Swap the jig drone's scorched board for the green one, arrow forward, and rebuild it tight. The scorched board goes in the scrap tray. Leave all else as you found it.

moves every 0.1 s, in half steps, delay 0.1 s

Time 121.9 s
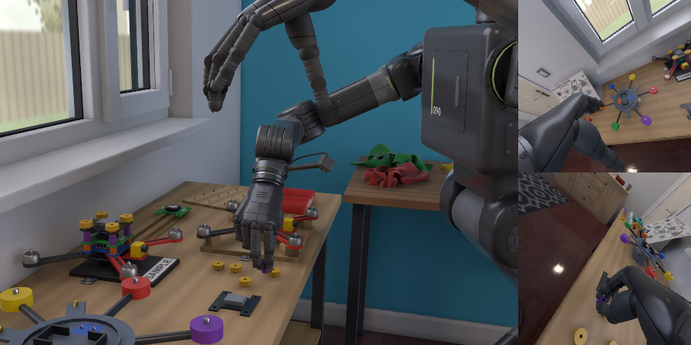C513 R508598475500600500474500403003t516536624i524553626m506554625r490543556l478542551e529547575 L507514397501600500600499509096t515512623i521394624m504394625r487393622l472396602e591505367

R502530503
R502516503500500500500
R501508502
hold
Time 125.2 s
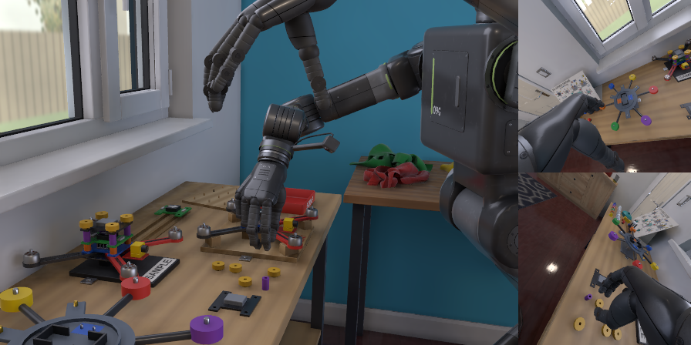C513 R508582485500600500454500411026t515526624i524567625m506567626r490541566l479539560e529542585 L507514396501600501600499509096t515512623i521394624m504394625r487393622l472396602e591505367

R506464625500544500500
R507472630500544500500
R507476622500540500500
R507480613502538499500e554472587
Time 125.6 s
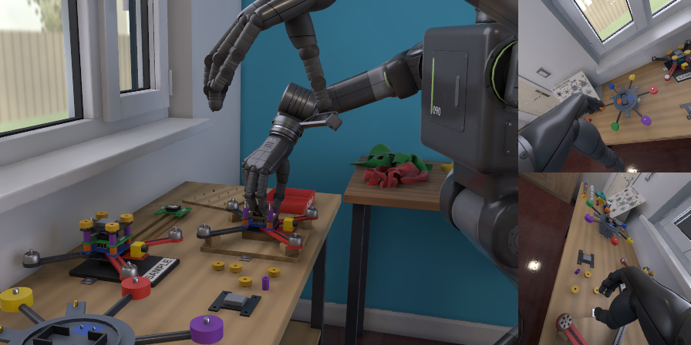C513 R509577507499600499432499427026t515526624i524567625m506567626r490541566l479539560e536540600 L507514397501600500600499509096t515512623i521394624m504394625r487393622l472396602e591505367

R506488600502534499500
R504496588502530499500
R502514565500522500500
R502534540500518500500
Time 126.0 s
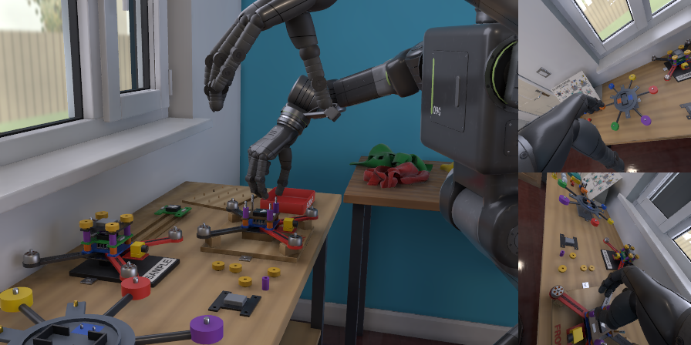C513 R510575526500600500417500444026t515526624i524567625m506567626r490541566l479539560e547535615 L507514397501600500600499509096t515512623i521394624m504394625r487393622l472396602e591505367

R502548520
R501550506502504499500
R499542503
R502528499500500500500
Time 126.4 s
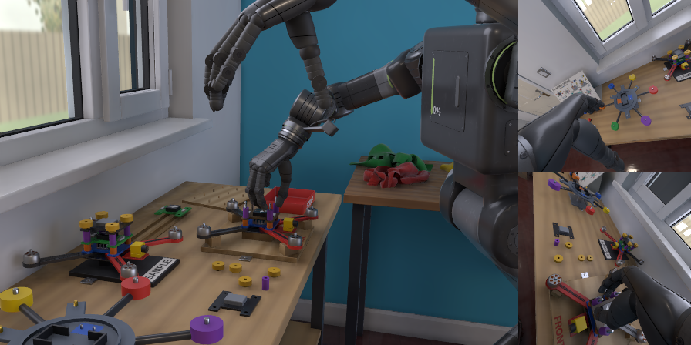C513 R510584529500600500414500449026t515526624i524567625m506567626r490541566l479539560e552537619 L507514397501600500600499509096t515512623i521394624m504394625r487393622l472396602e591505367

R501516502
R501506502
R501502502
R500500500
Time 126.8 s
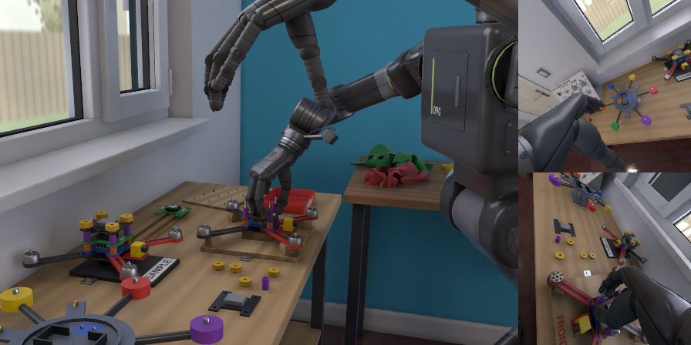C513 R510587529500600500414500449026t515526624i524567625m506567626r490541566l479539560e553539618 L507514397501600500600499509096t515512623i521394624m504394625r487393622l472396602e591505367

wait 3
Rt500505500i500496500m500495500
hold
Rt500505500i500496500m500494500
Rt500504500i500496500m500494500
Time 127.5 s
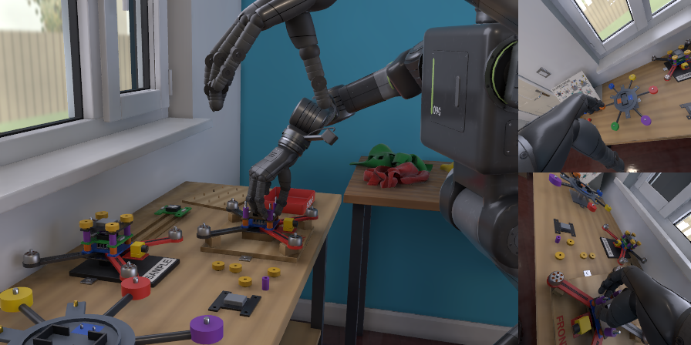C513 R510587529500600500414500449018t515530624i524563625m506563626r490541566l479539560e553540618 L507514397501600500600499509096t515512623i521394624m504394625r487393622l472396602e591505367

Rt500504500i500496500m500494500
Rt500504500i500496500m500494499
Rt500504500i500496500m500494499
Rt500505500i500496500m500497500
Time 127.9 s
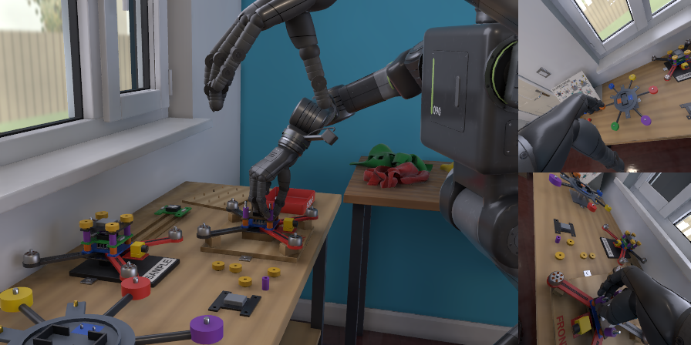C513 R510587529500600500414500449008t515535625i524559625m506556625r490541566l479539560e553540618 L507514397501600500600499509096t515512623i521394624m504394625r487393622l472396602e591505367

Rt499500500i500495500m500501500
R501500502t500505498i499499499m500498498
Rt501510496i499497498m500495497r500500498l500501498
Rr500500497l501500497
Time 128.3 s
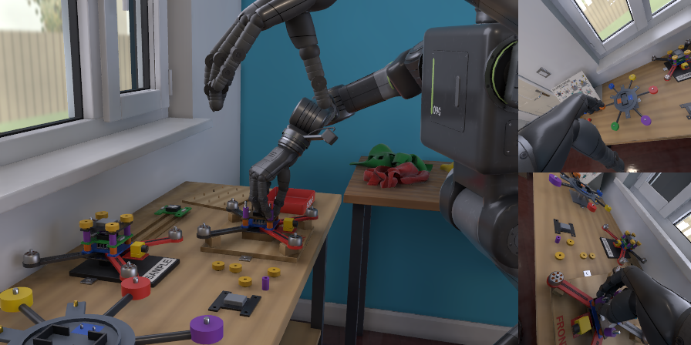C513 R510587529500600500414500449006t515535624i524557625m506555625r490541566l479539560e553540618 L507514397501600500600499509096t515512623i521394624m504394625r487393622l472396602e591505367

R501490502i499496499r500500497l501501497
R501474502r500500497l501501497
R500456500i499495498m500497499r500500497
R500442500r500500497l500500498
